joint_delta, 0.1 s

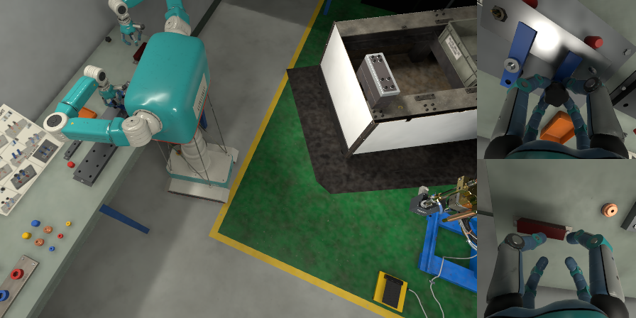R joints 61 87 -56 126 96 -86 8, 359 -355 140, -1 0 -100, 71 70 -1, 43, tips 0 -28 123, 28 0 123, 0 28 123, -28 0 123. L joints 85 28 -77 109 -94 86 -110, 342 18 94, -1 -1 -100, -88 47 0, 30, tips 0 21 123, 20 0 123, 0 -22 123, -21 0 123. Torso joints 458. Base. Camera -460 717 1298, 9 -39 -92, -98 -20 -1

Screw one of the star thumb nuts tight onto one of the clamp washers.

R493505500433502499442504t500498500i503500500m500503500r497500500 L500501500500501501500501t500502500i501500500m500499500r498500500
